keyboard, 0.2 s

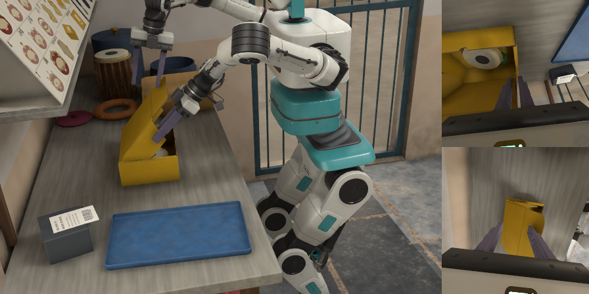R -276 533 1517, -26 97 -4, 95 26 14, 66. L -235 647 1346, -70 71 -11, 18 2 -98, 16. Base. Camera 803, -3 46 89, 100 6 0

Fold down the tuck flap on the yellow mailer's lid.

R> a3 r2 z9 L> d19 r19 w3
